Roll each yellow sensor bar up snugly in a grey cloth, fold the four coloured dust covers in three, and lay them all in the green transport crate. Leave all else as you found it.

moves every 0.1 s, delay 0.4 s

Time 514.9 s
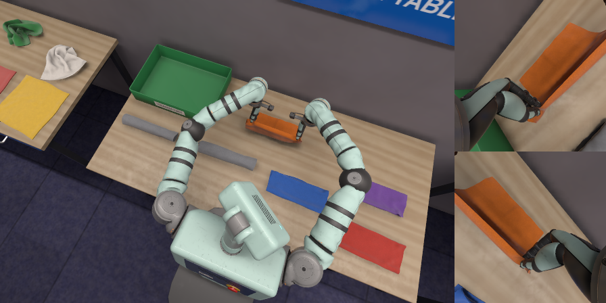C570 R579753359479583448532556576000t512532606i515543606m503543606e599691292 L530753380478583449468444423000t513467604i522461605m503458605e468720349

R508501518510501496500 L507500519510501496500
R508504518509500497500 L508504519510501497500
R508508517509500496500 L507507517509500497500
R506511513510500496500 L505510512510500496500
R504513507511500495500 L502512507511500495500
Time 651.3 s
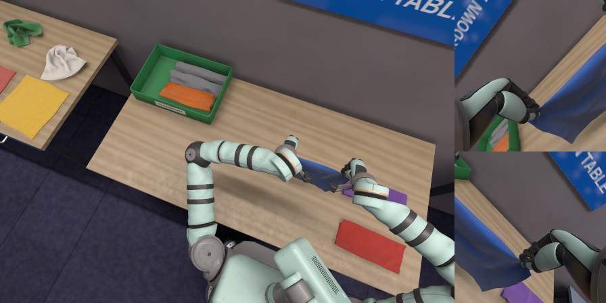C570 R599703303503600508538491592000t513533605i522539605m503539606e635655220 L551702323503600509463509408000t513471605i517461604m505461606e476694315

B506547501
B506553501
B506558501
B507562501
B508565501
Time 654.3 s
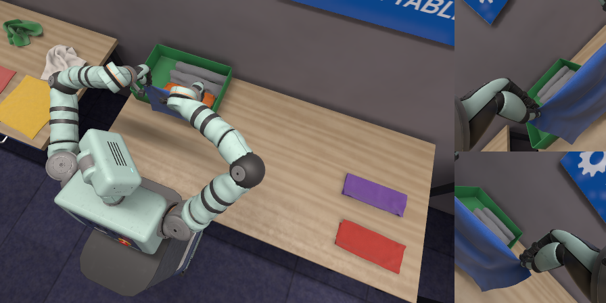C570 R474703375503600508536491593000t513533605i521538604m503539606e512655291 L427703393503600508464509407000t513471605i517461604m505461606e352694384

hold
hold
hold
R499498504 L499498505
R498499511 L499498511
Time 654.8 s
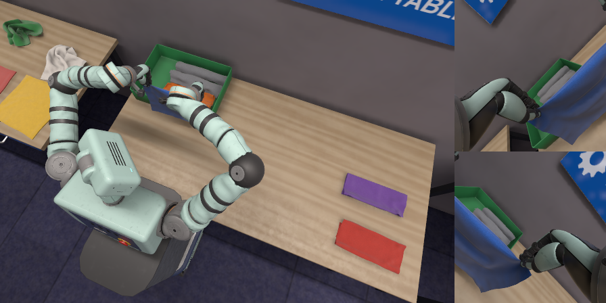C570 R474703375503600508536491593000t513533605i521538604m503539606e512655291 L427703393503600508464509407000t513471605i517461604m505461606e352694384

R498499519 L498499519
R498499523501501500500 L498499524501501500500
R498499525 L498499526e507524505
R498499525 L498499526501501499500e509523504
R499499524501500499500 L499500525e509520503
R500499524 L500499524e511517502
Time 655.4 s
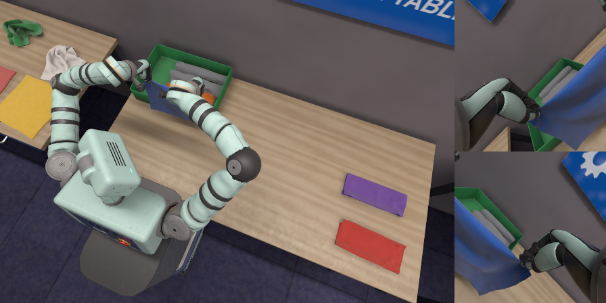C570 R473703382503600508536491593000t513533605i521538604m503539606e509656297 L426703401503600508464509407000t513471605i517461604m505461606e352698385

R500500524502500500500 L501499524502500500500
R501500524 L501500525
R502501525502500499500 L502502525502500499500
R502503526502500499500 L502503525
R502505526502500500500 L502505525502500499500
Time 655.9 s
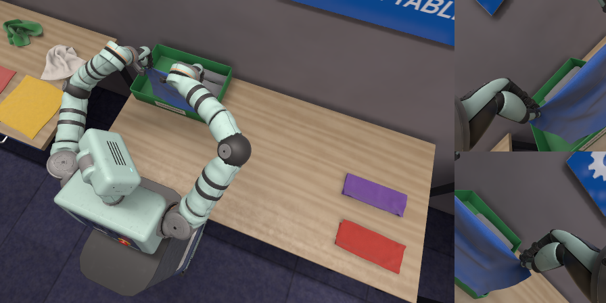C570 R473703397504600509537491593000t513533605i521538604m503539606e504659308 L426703416504600509463509408000t513471605i517461604m505461606e357707386

R503506525503500499500 L503506525503500500500
R503508524 L503507524503500500500
R503509523 L503508523
R503510521502500500500 L503510521502500499500
R503512519 L503511518
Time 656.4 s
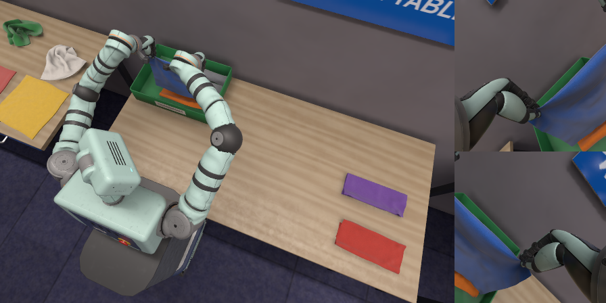C570 R475706412505599511537488592000t513533605i521538604m503539606e498665318 L427706431504599511463512408000t513471605i517461604m505461606e363713387

R503516516501500500500 L503514515
R503518514500500500500 L503517513500500500500
R503516510 L503516510
R503512506500500500500 L503512506499500500500
R501509500499500500500 L501509500499500501500
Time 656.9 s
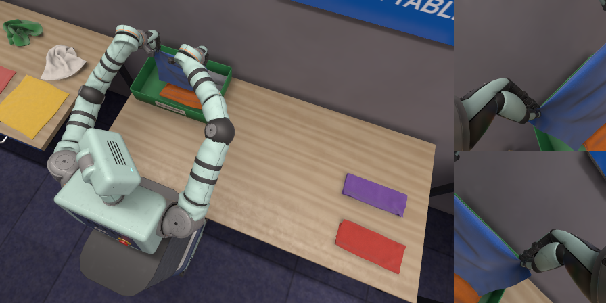C570 R476712423505599512537487592000t513533605i521538604m503539606e494672325 L429712442505599512463513408000t513471605i517461604m505461606e365715386

R499507495498500501500e497503503 L499507495499500501500
R498509491497500501500 L497508492497500501500e501508499
R496510489497500501500 L496510489496500501500
R496512489497500502500 L497512488496500501500
R496510488497500502500 L496510488497500502500
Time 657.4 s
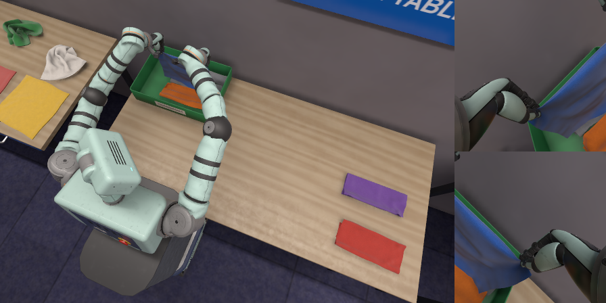C570 R477721427504599510537490592000t513533605i521538604m503539606e492678330 L430721446504599510463511408000t513471605i517461604m505461606e366719386

R496509486496500501500 L496509487497500502500
R495508485496500501500 L495508486497500501500
R495509486497500501500 L494508485497500501500
R495509486497500501500 L495509486496500501500
R495509486497500502500 L496510487496500501500
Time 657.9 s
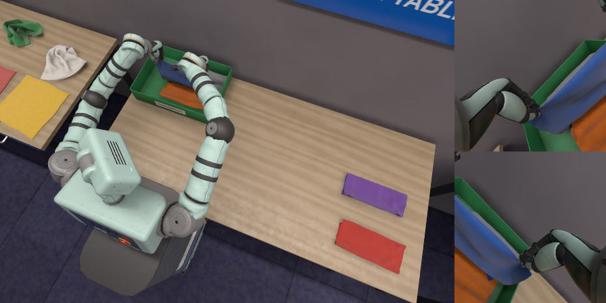C570 R475728421501600503537496593000t513533605i521538604m503539606e495678328 L428728440501600504463504407000t513471605i517461604m505461606e364725386

R496510487497500502500 L495510487497500502500
R496510487497500501500 L495509487497500502500
R495510487496500501500 L495510487496500501500
R495510487496500501500 L495510487496500501500
R496510487497500501500 L496510487497500501500
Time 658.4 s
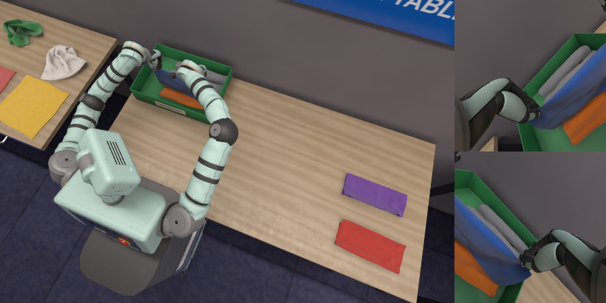C570 R472734414499600498537502593000t513533605i521538604m503539606e498677327 L425734433499600498463498407000t513471605i517461604m505461606e359729385

R496510487497500502500e501501500 L496510487497500501500
R496510487497500502500 L496510487497500502500
R496510487497500501500 L495510487496500502500
R495510487496500501500 L495509488496500501500
R495510487496500501500 L496510488496500501500
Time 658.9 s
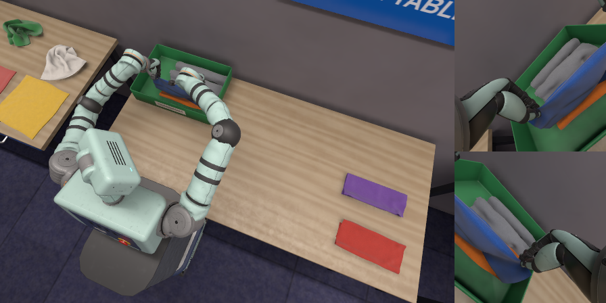C570 R469740408496600492537509593000t513533605i521538604m503539606e499677326 L422740427497600492463492408000t513471605i517461604m505461606e355732384

R496510488497500501500 L496510487497500502500
R497508490497500501500 L497507490498500501500
R498505492498500501500 L498505492498500501500
R499502495
L499499498499500500500
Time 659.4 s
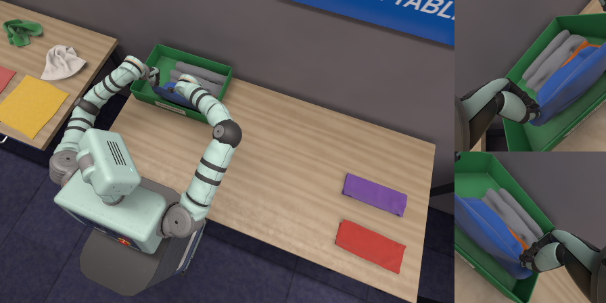C570 R467746402495599486537515592000t513533605i521539604m503539606e500677325 L420746421494599486463485408000t513471605i517461604m505461606e352734383

hold
hold
hold
hold
hold
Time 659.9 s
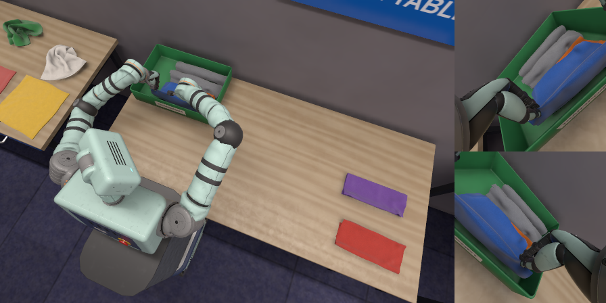C570 R466749399494599484536517592000t513533605i521539604m503539606e501678325 L419749418494598484463483409000t513471605i517461604m505461606e350735383

R500499499 L501498499
R501498502499500500500 L502497502
R503497506 L503497506499500501500
R504498511499500501500 L504498510
R505499514498500501500 L506499514499500501500e517502500
R506501515498500501500 L507501515498500500500
R507504514498500501500 L506503514498500500500
R506505514 L505504514499500501500
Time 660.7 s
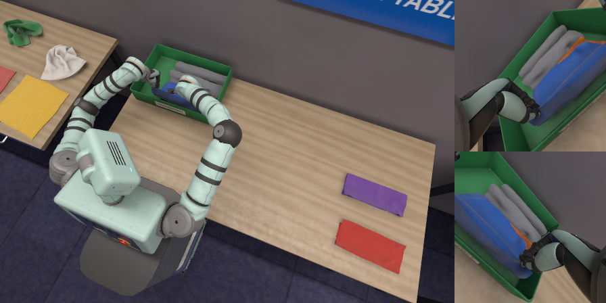C570 R467748403493598482536519591000t513533605i521539604m503539606e500680327 L420749421493598482463481409000t513471605i517461604m505461606e353734383

R505506513499500500500 L506505513499500501500
R506508512499501500500 L505507512499500501500
R506509512499501501500 L505509512499500501500
R505510511499500501500 L505509511499500500500
R504511510499500500500 L505510510499500500500
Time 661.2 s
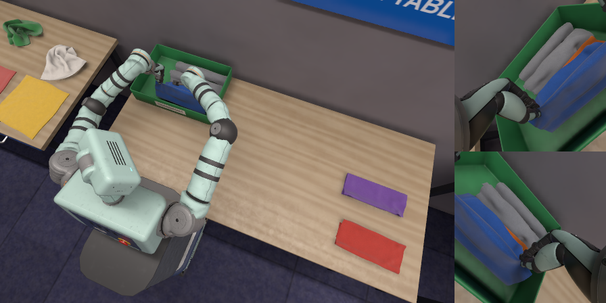C570 R470751410492597479536523590000t513533605i521538604m503539606e497686331 L423751429491597479464477410000t513471605i517461604m505461606e359734383

R504511509499500500500 L504511509
R504512508 L504512508500500501500
R503513507500500500500m501493496 L503513507
R503514506500500500500 L503513506500500500500
R503515504t502518493 L502514505
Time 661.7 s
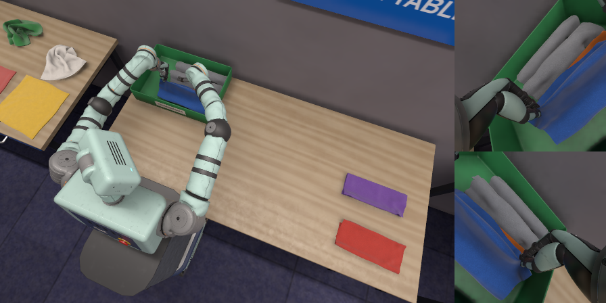C570 R473758418490596475536527589000t513533605i521538604m503539606e491697337 L426758437490596475464473411000t513471605i517461604m505461606e367734383

R502514502 L501514503
R500511500 L501511501
R500507499 L501507499
R500504498 L500503498
hold
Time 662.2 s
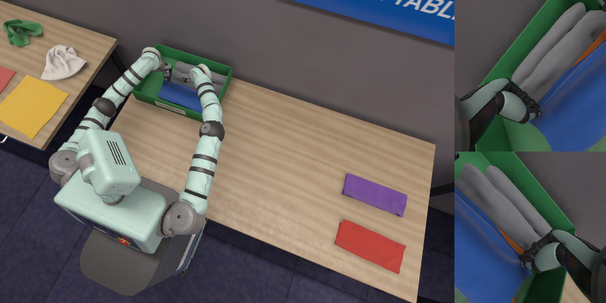C570 R475767422490596474536528589000t513534605i521539604m505540606e486706339 L428767441489596474464472411000t513471605i517461604m505461606e370735382

hold
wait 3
R500497497
hold
hold
hold
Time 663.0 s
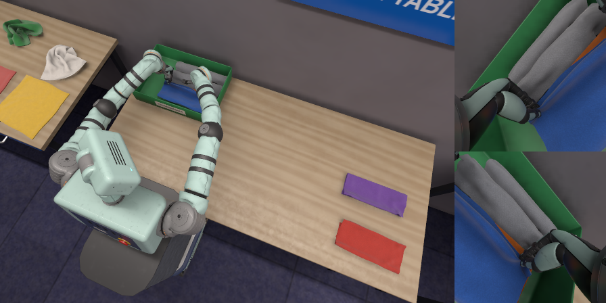C570 R475769422490596474536528589000t513534605i522539604m505540606e485708340 L428769441490596475464473411000t513471605i517461604m505461606e370736382

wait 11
R501498498502500500500 L500498500501500499500
R502498499503499499500t501511496i496496498m499498498 L500498501503499499500t501487495i500504498m499501498
Rt500498499i497507501m499509500 L500498501t500499499i501490502m499489501
R501499498501500500500t500489500i498517501m499514500 Lt500508500i500483501m499485500
Rt501487500i499518502m499513500 Lt500510500i499483501m499483500
R500498497t501488500i499516500m499512500 Li499488499
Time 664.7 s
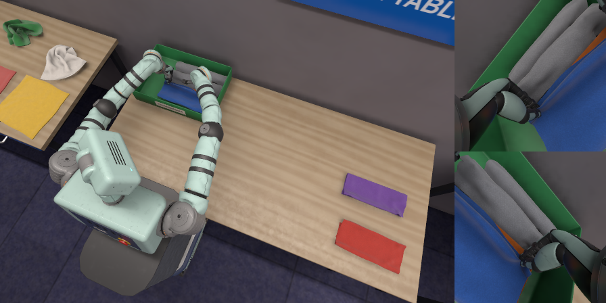C570 R475769422490596475536527589000t513534605i522539604m505540606e486707339 L428769441490596475464473411000t513471605i517461604m505461606e370736382

Rt500494500i499508499m500506499
Rt500498500 Li500499500m500498500
Rm500501500
Rt500501500 L500498498
hold
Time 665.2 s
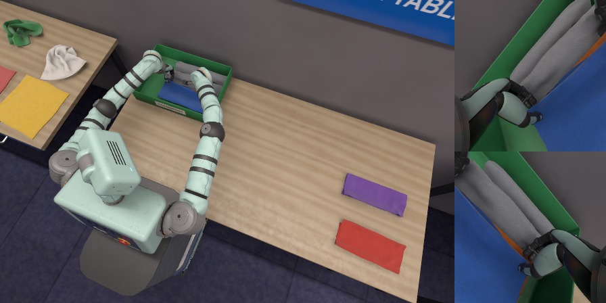C570 R476769423491597477536525590023t513521605i518557606m503556606e487707339 L428769442491597477465475410023t513478604i517443605m503443605e370736382

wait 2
R501495501502500499500 L501495501502501499500
R503492505505500498500 L502491504505501498500
R503487506507500497500 L502487505507500496500
R503482505509500497500e503488498 L503483505509500496500
R501479503510500497500e505482497 L502479503510500496500
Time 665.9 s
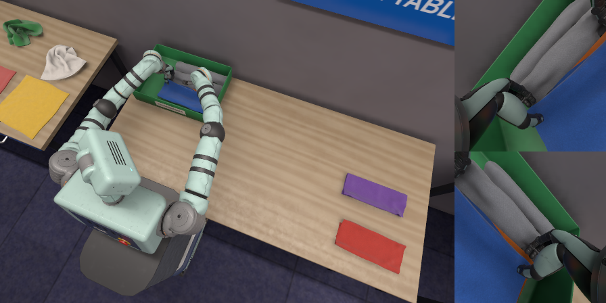C570 R476768423491597478536523590024t513521605i518558605m503558605e487707339 L429769443491597478464476410025t513479604i517442606m503442605e370736382

R501478500509500497500 L501477500509500496500
R500478496507500497500 L500478497507500497500
R500479493505500498500 L499479495505500499500
R499480490503500499500 L498480490503500499500
R498481487502500499500 L498481487502500499500
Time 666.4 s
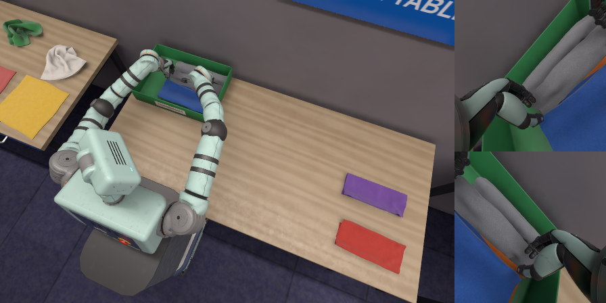C570 R477761427497600492537508593024t513521605i518558605m503558605e489700338 L430761446498600492463492408025t513479604i517442606m503442605e367736383

R498484487 L498485487
R499489489 L498489489
R500494493 L499494494500500500500
hold
hold
